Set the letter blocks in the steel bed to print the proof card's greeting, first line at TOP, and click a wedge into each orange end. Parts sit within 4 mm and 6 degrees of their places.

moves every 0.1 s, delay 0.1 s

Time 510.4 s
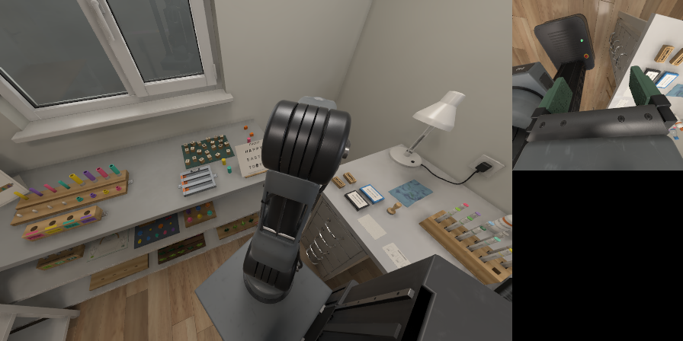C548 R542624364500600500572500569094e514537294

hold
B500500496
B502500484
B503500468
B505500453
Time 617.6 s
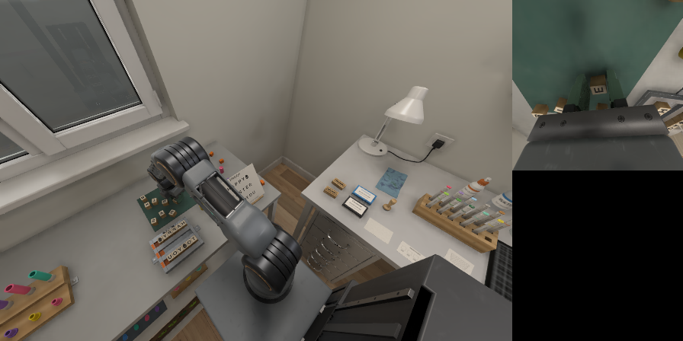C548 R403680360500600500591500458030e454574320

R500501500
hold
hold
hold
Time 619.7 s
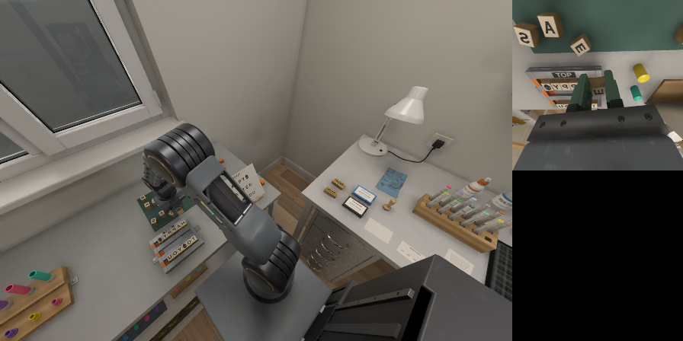C548 R415668338504600495554502584023e462557308

R513501476496455501500
R512501476496455501500
R512503476496455502500
R512505476495456502500
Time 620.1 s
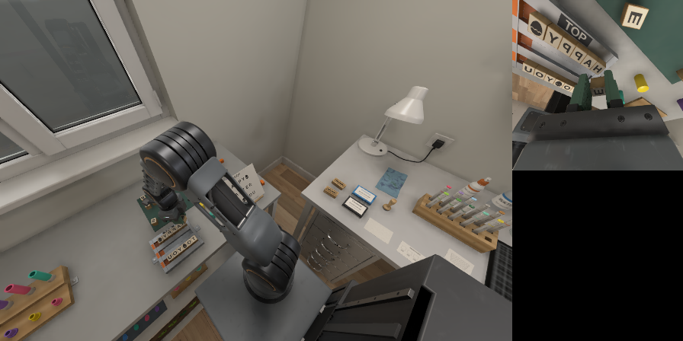C548 R420668327506600493487508599023e464553304

R510506479496462502500
R508506484497469502500
R506505489497478501500
R503504494498487500500
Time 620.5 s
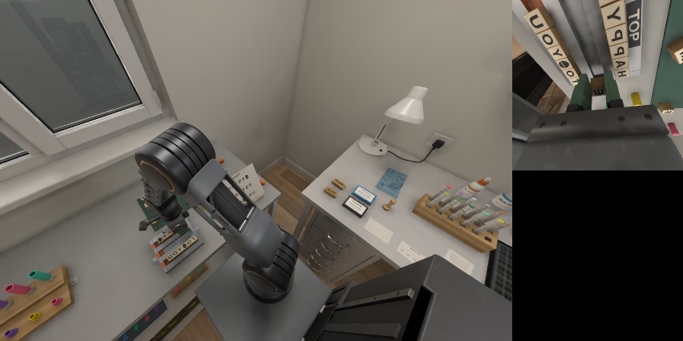C548 R424671319508599491438512577023e464552301

R502502497
R501500499500499500500
hold
hold
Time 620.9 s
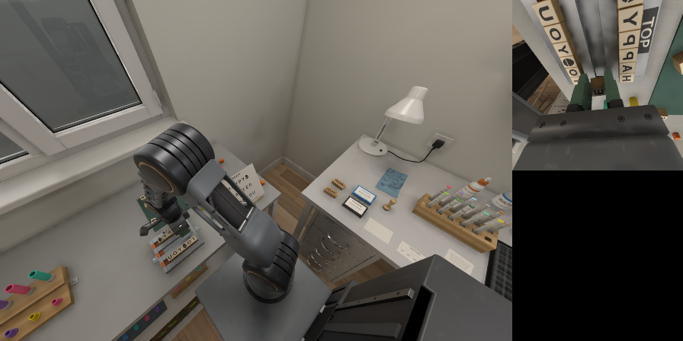C548 R425672317509599491432513572023e464552300

R500506500500499500500
R500511500501499500500
R500511501
R500508501
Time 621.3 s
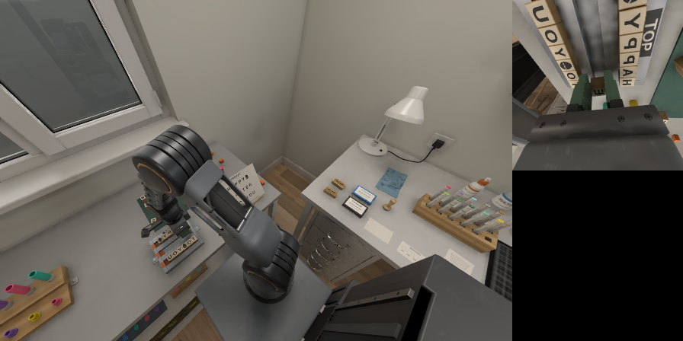C548 R425675317509599492431512572023e463553301

R500505501
R499503500
R499503501500500501500
R499503501501500502500
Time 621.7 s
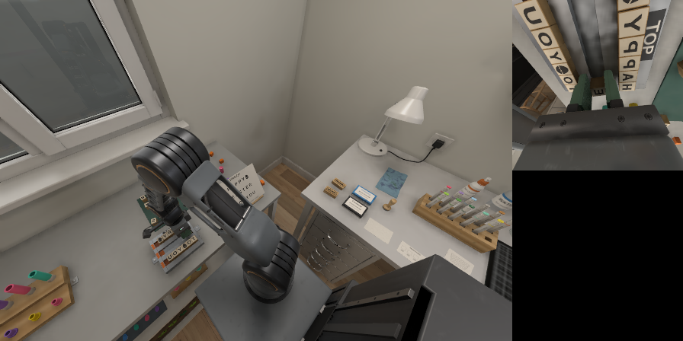C548 R425677318509599492431512572023e461555302

R500503501503500503500
R501504501505500504500
R501505501505500505500
R501504501505500505500
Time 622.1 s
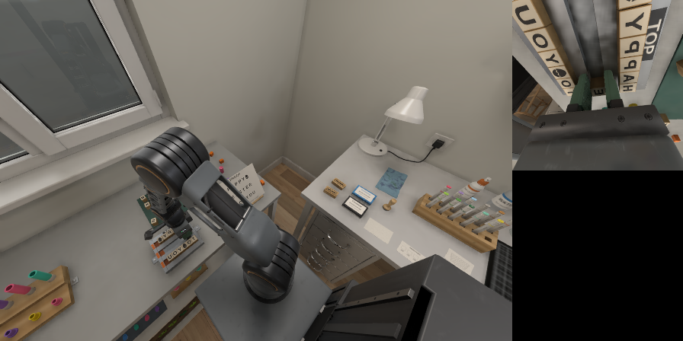C548 R425679318503600497431505572023e461555301

R501502500
hold
R500500500
hold
R500500500500500500510
R500500500500500500507
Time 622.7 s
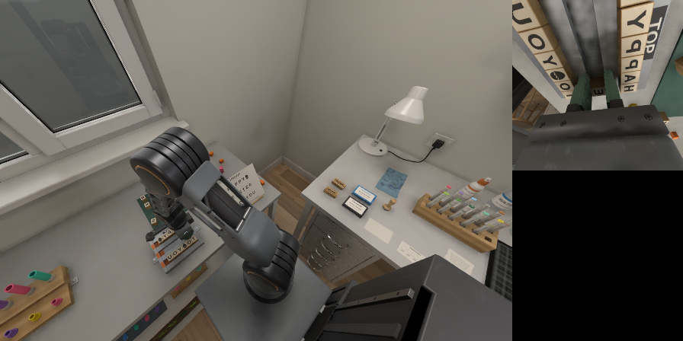C548 R425679318500600500431500572023e461554301

hold
hold
hold
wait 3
R500493500
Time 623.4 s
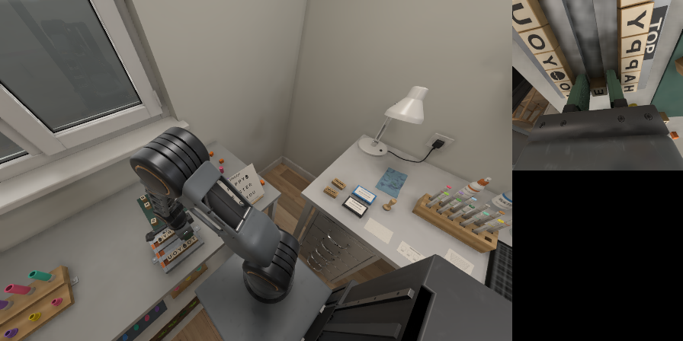C548 R425679318500600500431500572030e461554301

R500486500
R501483500
R500485501
R493489504
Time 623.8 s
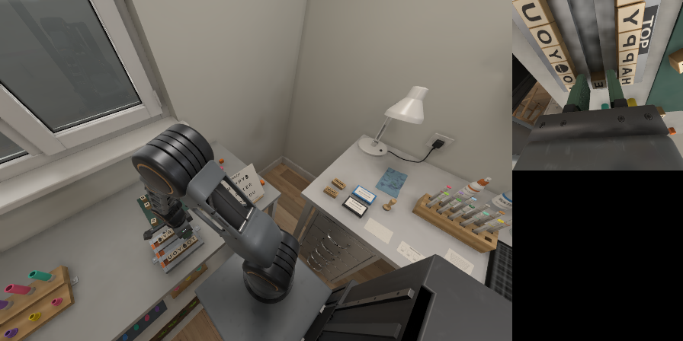C548 R425674318500600500431500572030e465551299

R485494509
R474498516500501500500
R464501523500502500500
R455504529500502500500
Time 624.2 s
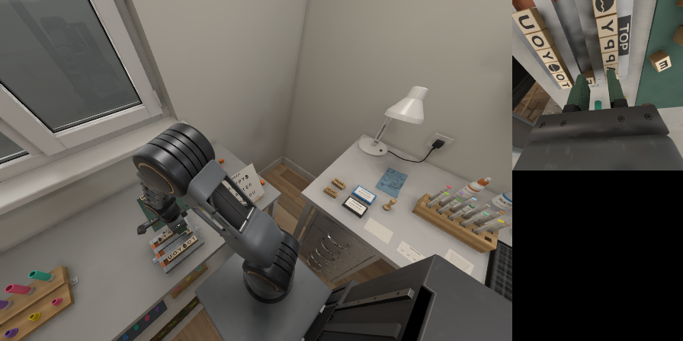C548 R419671322500600500431500573030e464552300

R450506531500502500500
R455507528500502500500
R464508522500502501500
R475506515
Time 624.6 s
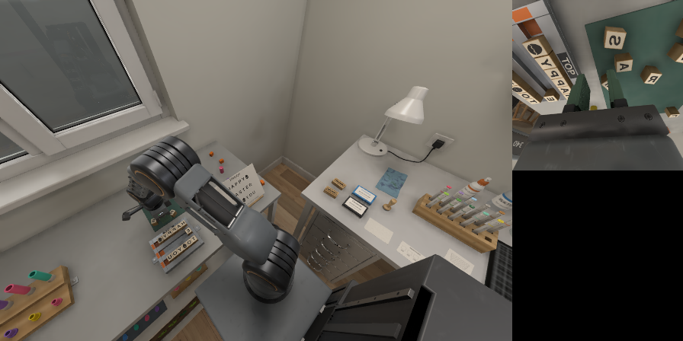C548 R399674334501600500434501575030e453565307

R485503510501501500500
R493501505
hold
R500500500500500501500
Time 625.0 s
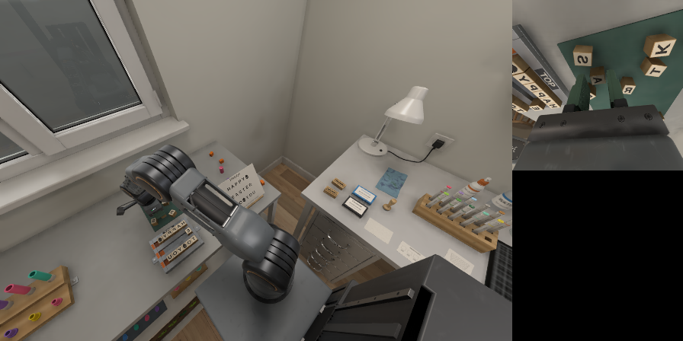C548 R391675339501600500435500576030e449571309

hold
R501500500
R501501499
R501504499
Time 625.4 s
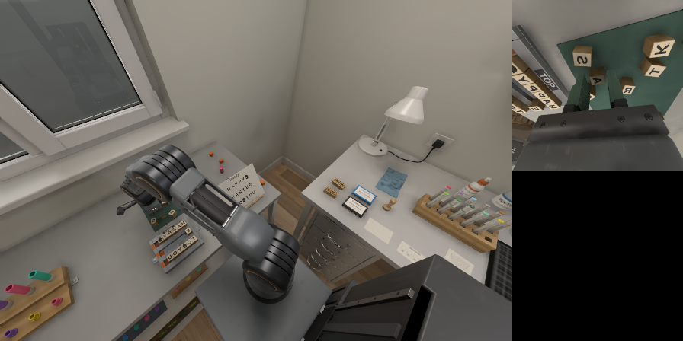C548 R391676339500600500435500576030e449571309

R500508499
R500510500
R500510500499501500489
R501507500
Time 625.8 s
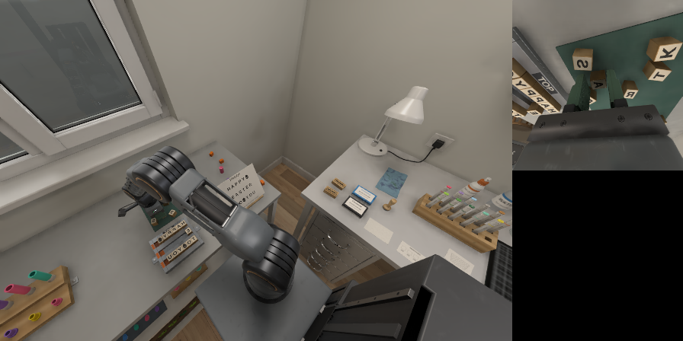C548 R391679339500600500435500576030e448573309

R500503500500500500500
R500501500
hold
hold
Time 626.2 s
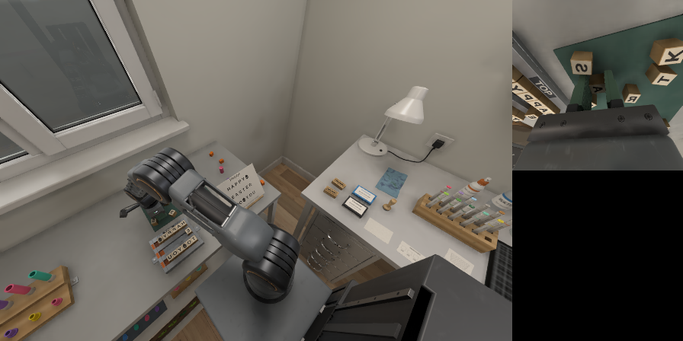C548 R391680339500600500435500576023e448574310

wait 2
R500493500
R500486500
R500480500
R501478499
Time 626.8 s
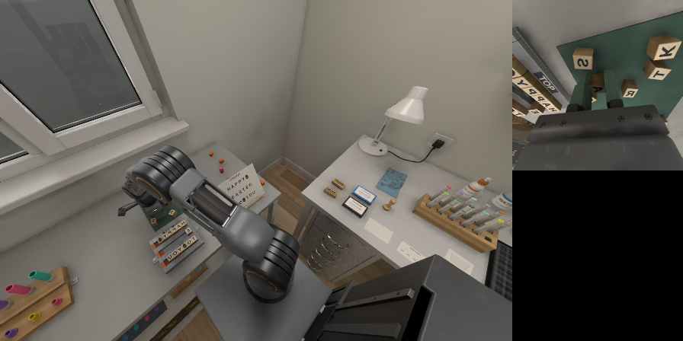C548 R391676339500600500435500576023e449572309

R506481495499500499500
R513486489499499498500
R523492481498498498500
R532497474497498498500
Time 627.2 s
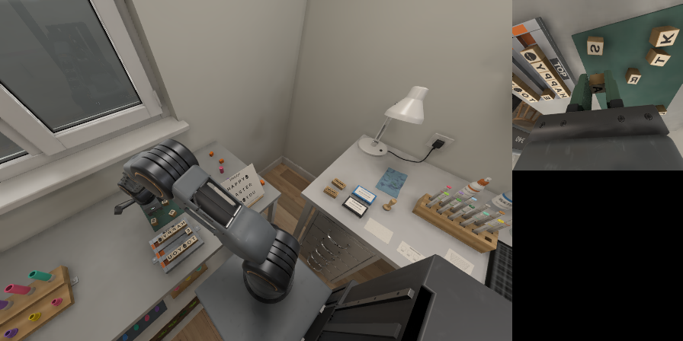C548 R395669335501600499435502576023e452566307

R539501467496498497500
R543504463496498496500
R539506467496498497500
R532507474497498497500
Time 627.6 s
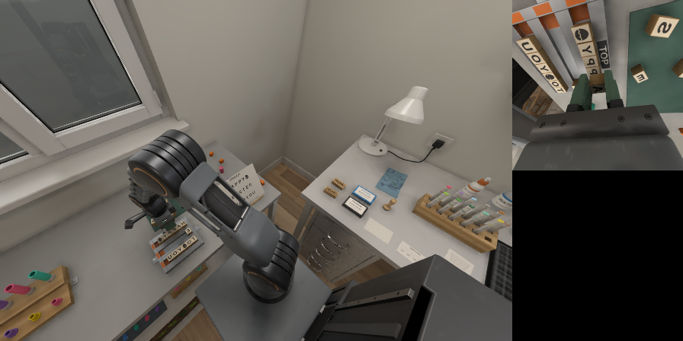C548 R413670321506600494433509573023e459556301

R522506482498499498500
R513503488
R506501495499500499500
hold
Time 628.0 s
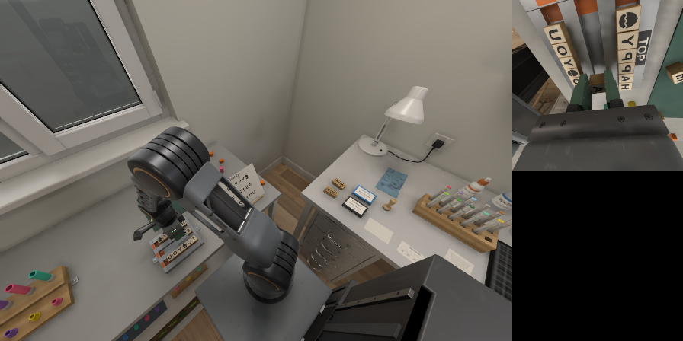C548 R421672314508599491432512572023e462553298

hold
hold
R500505501
R500511502501499501500
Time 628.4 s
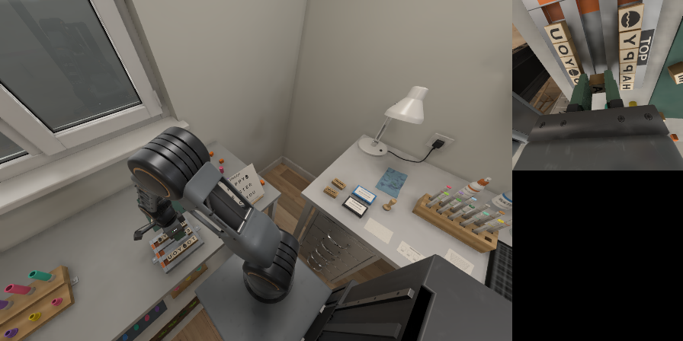C548 R421672314509599491432513572023e462553299

R501511502
R501508501
R500505501
R499504501
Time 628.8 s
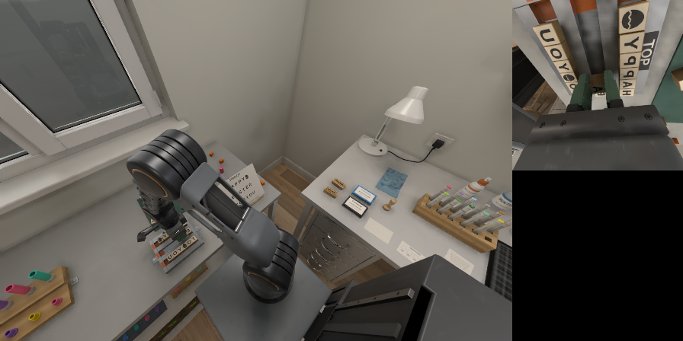C548 R422676314508599491431512572023e460555300

R499503501
R499502501501500501500
R500503501503500503500
R500504501505500505500
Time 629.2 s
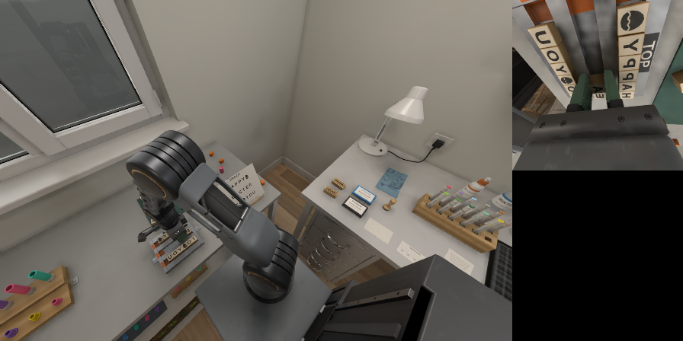C548 R422677315507599492431510572023e459556300

R500505500506500505500
R500504500505500504500
R500502500503500503500
R500501500
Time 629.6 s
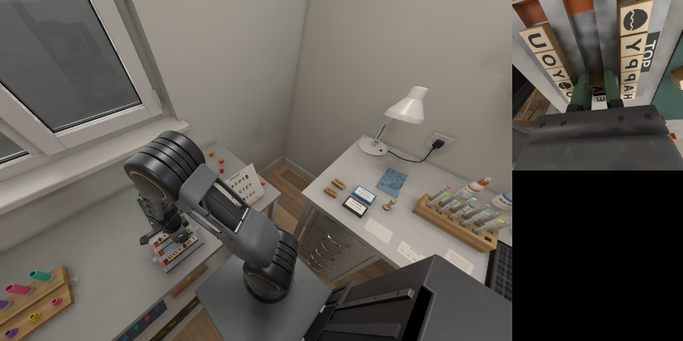C548 R422679315500600500431500572023e460555299

hold
hold
R500500500
hold
hold
hold
R500500500500500500510
R500500500500500500507
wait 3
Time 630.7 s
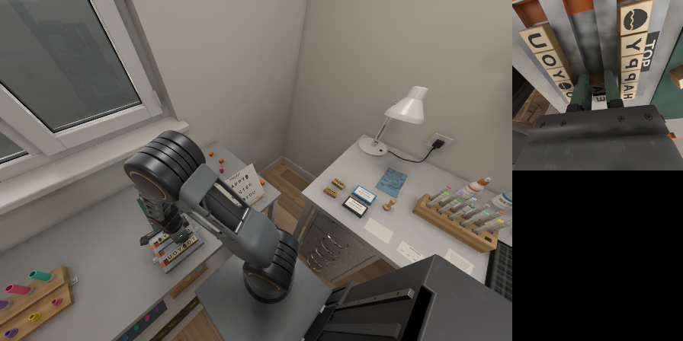C548 R422679314499600500431499572023e460554299

hold
hold
hold
R500493500
R499486500
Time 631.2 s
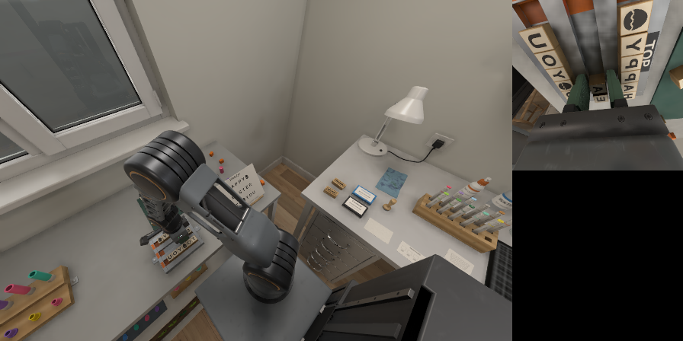C548 R422679314500600500431499572030e460554299

R495484502500501500500
R488486505500503500500
R478489509499505500500
R470493512499507500500
